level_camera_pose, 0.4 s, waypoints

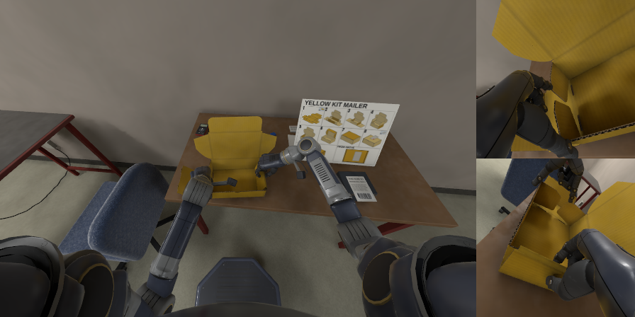R 108 608 382, -18 98 0, -98 -17 10, 4, tips 13 33 124, 17 58 123, 7 45 63, -10 43 56, -22 41 51. L -125 592 336, -3 99 12, 21 12 -97, 72, tips 15 12 123, 15 -105 124, 6 -44 75, -10 -40 66, -22 -39 60. Base. Head 0 52. Camera 665, 0 78 62, 100 0 0
R527652345482598500402483510004t500500500i500500500m500500500r500500500l500500500 L469648334497599512521512403072t500500500i500500500m500500500r500500500l500500500 B500500500 E500500

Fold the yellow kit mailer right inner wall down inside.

R527653345483599500402483510010t500495500i500505501m500499502l501500501 L469649335497599511523512403057t501490503i501509503m500500497r500500497l501499498
